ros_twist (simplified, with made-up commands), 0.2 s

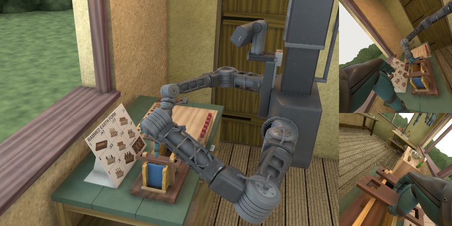R 538 -54 218, 0 0 -100, 2 100 0, 38, tips 16 20 124, 23 73 126, 6 73 125, -10 43 56. L 470 328 433, 13 -23 -96, -48 84 -26, 96, tips 15 12 123, 21 -106 124, 4 -106 125, -13 -107 122. Base. Camera 116 1333 1104, 25 -85 -46, -96 -28 0

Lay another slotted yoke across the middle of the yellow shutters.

right_twist: {linear: {x: -0.005, y: 0.003, z: -0.033}, angular: {x: -0.03, y: 0.03, z: 0.00}}
right_gripper: {position: 0.023}
right_thumb: {thumb_x: 0.000, thumb_y: 0.000, thumb_z: 0.000}
right_index: {index_x: 0.000, index_y: 0.000, index_z: 0.000}
right_middle: {middle_x: 0.000, middle_y: 0.000, middle_z: 0.000}
right_ring: {ring_x: 0.000, ring_y: 0.000, ring_z: 0.000}
left_twist: {linear: {x: 0.000, y: 0.000, z: 0.000}, angular: {x: 0.00, y: 0.00, z: 0.00}}
left_gripper: {position: 0.096}
left_thumb: {thumb_x: 0.000, thumb_y: 0.000, thumb_z: 0.000}
left_index: {index_x: 0.000, index_y: 0.000, index_z: 0.000}
left_middle: {middle_x: 0.000, middle_y: 0.000, middle_z: 0.000}
left_ring: {ring_x: 0.000, ring_y: 0.000, ring_z: 0.000}
cmd_vel: {linear: {x: 0.000, y: 0.000}, angular: {z: 0.00}}
